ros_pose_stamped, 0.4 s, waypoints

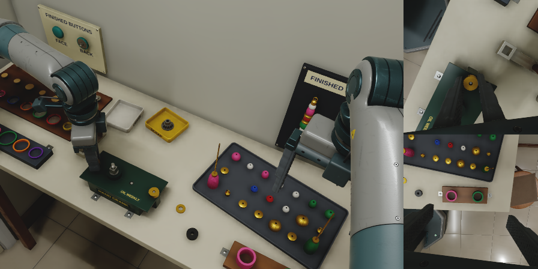R 523 -475 292, 0 0 -100, 0 -100 0, 128. L 477 28 60, 0 0 -100, 73 68 0, 24. Camera 136 -456 822, 57 32 -76, 55 -83 7
right_pose: {position: {x: 0.5230, y: -0.4746, z: 0.2924}, orientation: {x: -1.000, y: 0.000, z: 0.001, w: 0.001}}
right_gripper: {position: 0.1280}
left_pose: {position: {x: 0.4771, y: 0.0284, z: 0.0599}, orientation: {x: -0.401, y: -0.916, z: 0.000, w: 0.001}}
left_gripper: {position: 0.0236}

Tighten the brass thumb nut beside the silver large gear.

right_pose: {position: {x: 0.5230, y: -0.4745, z: 0.2923}, orientation: {x: -1.000, y: 0.000, z: 0.001, w: 0.000}}
left_pose: {position: {x: 0.4771, y: 0.0285, z: 0.0593}, orientation: {x: -0.586, y: -0.811, z: -0.001, w: 0.002}}
left_gripper: {position: 0.0005}
